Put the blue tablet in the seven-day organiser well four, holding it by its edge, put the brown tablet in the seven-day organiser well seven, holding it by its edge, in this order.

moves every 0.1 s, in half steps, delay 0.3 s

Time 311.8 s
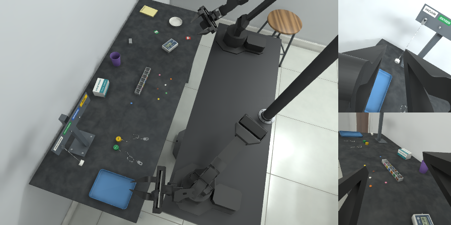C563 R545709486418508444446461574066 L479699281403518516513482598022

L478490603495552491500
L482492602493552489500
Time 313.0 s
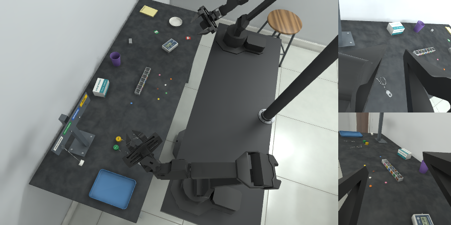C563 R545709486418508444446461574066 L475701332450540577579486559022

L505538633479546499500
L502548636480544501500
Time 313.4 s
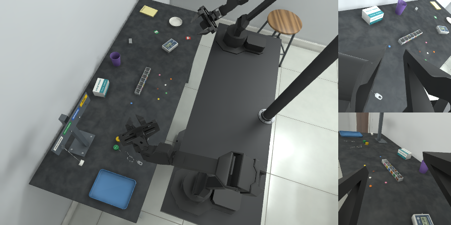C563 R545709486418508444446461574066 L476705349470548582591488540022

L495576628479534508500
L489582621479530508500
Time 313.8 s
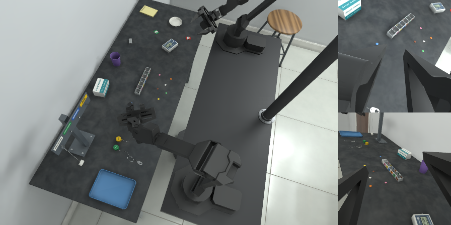C563 R545709486418508444446461574066 L477717371490559580598493518022

L464602587482516509500
L458608574484512509500
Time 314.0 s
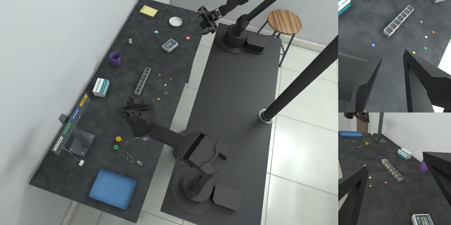C563 R545709486418508444446461574066 L476722378493562578599494513022

L454608560486506508500
L455602549
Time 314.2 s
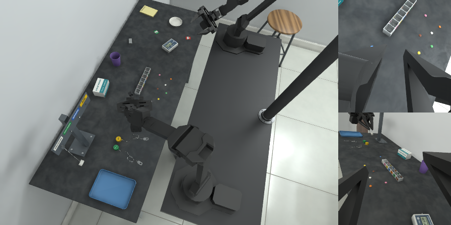C563 R545709486418508444446461574066 L474731385496567575600496508022

L461586540495500505500
L469566529497498505500
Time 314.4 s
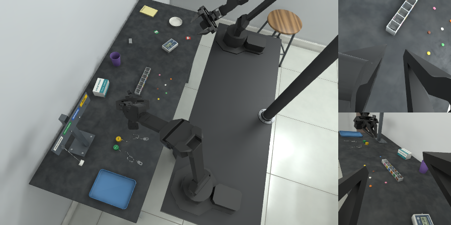C563 R545709486418508444446461574066 L471742391498571570600499505022

L479544522
L486526516
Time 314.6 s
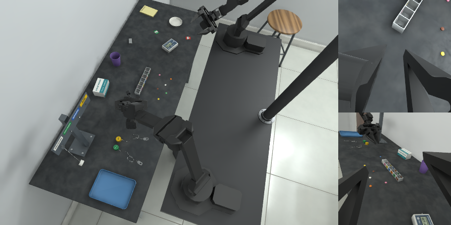C563 R545709486418508444446461574066 L468749393498572569600500504022

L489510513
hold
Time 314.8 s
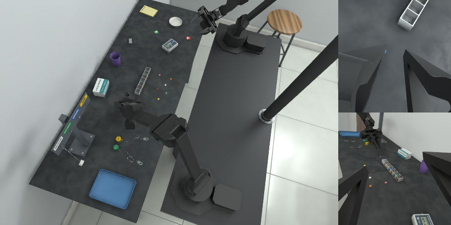C563 R545709486418508444446461574066 L466756395497574568600500505022

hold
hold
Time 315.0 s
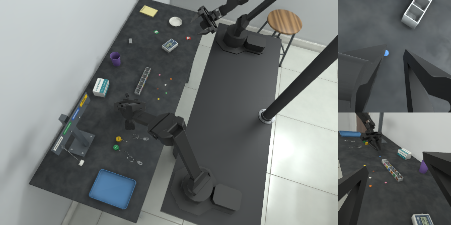C563 R545709486418508444446461574066 L466758396497574567600500505022

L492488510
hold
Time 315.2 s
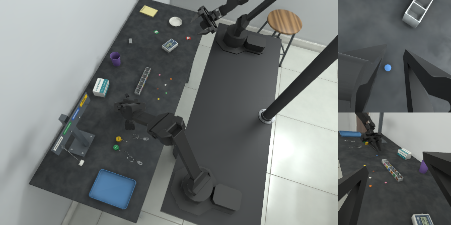C563 R545709486418508444446461574066 L466759396497574567600500505022

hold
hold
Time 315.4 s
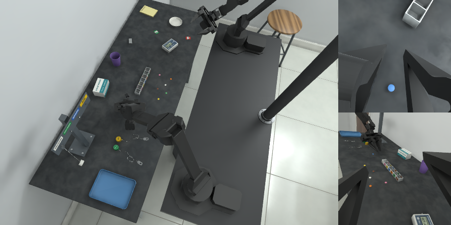C563 R545709486418508444446461574066 L466759396497574567600500505022

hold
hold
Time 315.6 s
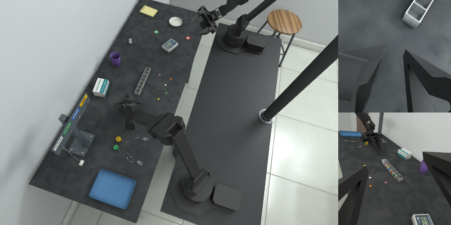C563 R545709486418508444446461574066 L466759396497574567600500505022

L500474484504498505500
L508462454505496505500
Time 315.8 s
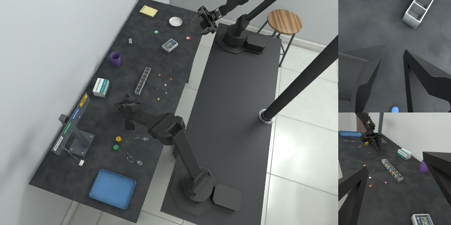C563 R545709486418508444446461574066 L466759396497574567600500505022

L516458423504492507500
L515446411506490509500
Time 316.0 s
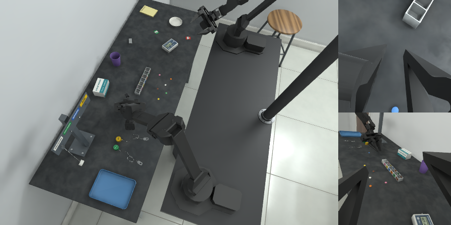C563 R545709486418508444446461574066 L466759396497574567600500505022

L514452413506488509500
L514468422
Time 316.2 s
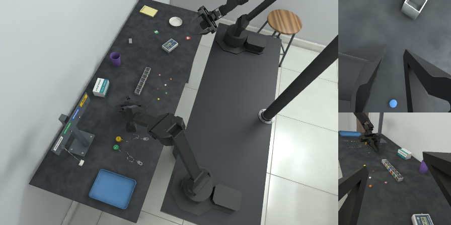C563 R545709486418508444446461574066 L468760390497575567600499505022

L512496445503492503500
L508516469500494500500
